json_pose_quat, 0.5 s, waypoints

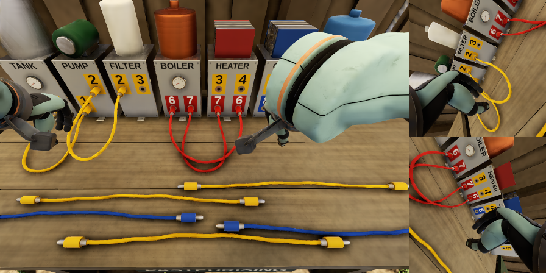R 492 -144 152, 7 -35 -94, 100 4 6, 23, tips 13 22 104, 18 57 105, 3 57 105. L 495 289 152, 7 34 -94, -100 3 -6, 22, tips 13 -22 105, 18 -57 105, 4 -56 105. Base. Head 0 27. Camera 249 1 393, 70 0 -71, 0 -100 0
{"right": {"position": [0.492, -0.144, 0.152], "rotation": [0.149, 0.685, 0.706, -0.100], "gripper": 0.023, "thumb": [0.013, 0.022, 0.104], "index": [0.018, 0.057, 0.105], "middle": [0.003, 0.057, 0.105]}, "left": {"position": [0.495, 0.289, 0.152], "rotation": [0.143, -0.689, 0.704, 0.099], "gripper": 0.022, "thumb": [0.013, -0.022, 0.105], "index": [0.018, -0.057, 0.105], "middle": [0.004, -0.056, 0.105]}, "base": [0.000, 0.000, 0.000], "head": [0.001, 0.473]}

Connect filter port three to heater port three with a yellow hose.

{"right": {"position": [0.488, -0.144, 0.152], "rotation": [0.143, 0.701, 0.690, -0.107], "thumb": [0.013, 0.021, 0.104], "index": [0.019, 0.057, 0.105], "middle": [0.003, 0.058, 0.105]}, "left": {"position": [0.491, 0.294, 0.152], "rotation": [0.141, -0.698, 0.694, 0.107], "middle": [0.003, -0.057, 0.105]}, "head": [0.002, 0.474]}
